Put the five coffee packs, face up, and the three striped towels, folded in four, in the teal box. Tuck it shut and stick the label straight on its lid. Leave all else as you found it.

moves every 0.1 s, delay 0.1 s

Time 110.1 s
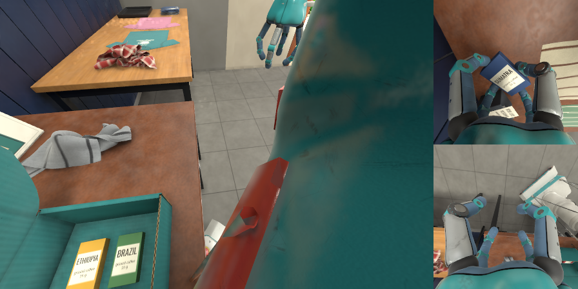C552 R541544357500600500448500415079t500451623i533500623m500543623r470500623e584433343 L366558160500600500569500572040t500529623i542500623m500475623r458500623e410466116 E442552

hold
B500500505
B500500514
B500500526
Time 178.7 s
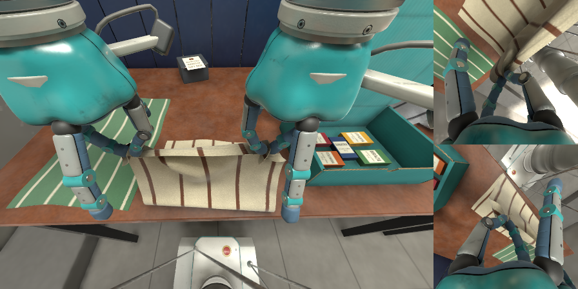C552 R517542279500600500400500499000t500494624i583500619m500507624r425500622e588483294 L472542279500600500600500501000t500505623i576500622m500493623r425500622e401486290 E500552

R501512522500501500500 L500512523500501500500
R501513522500501500500 L500512523
R501514521501502501500 L501513522501502500500
R501514520 L501514522
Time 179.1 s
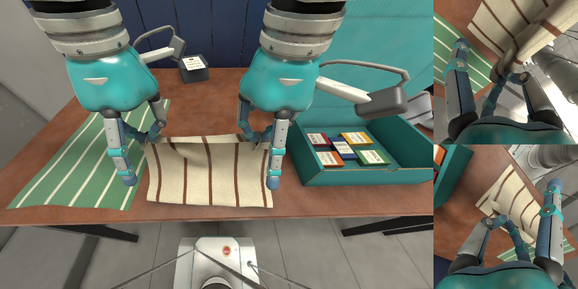C552 R518549289500600500400500501000t500494624i583500619m500507624r425500622e590485293 L473548290500600500600500499000t500505623i576500622m500493623r425500622e401487290 E500552

R501515519500501500500 L501515521500501500500
R501516518500501500500 L501516520500501500500
R501517518500502500500 L501518519
R501517517 L501519518500502500500
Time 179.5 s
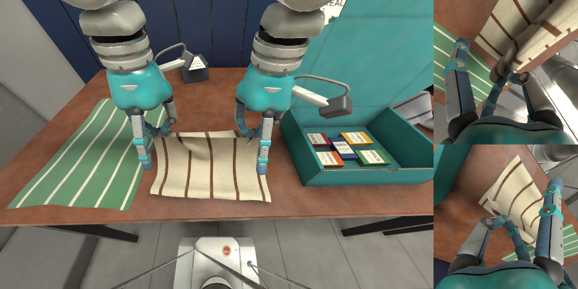C552 R518557298500600500400500503000t500494624i583500619m500507624r425500622e589488292 L473556299499600500600501498000t500505623i576500622m500493623r425500622e403490290 E500552

R501519516501501500500 L501519517
R501520515 L501520516
R501521514 L501521515
R501521513 L500522514501500499500
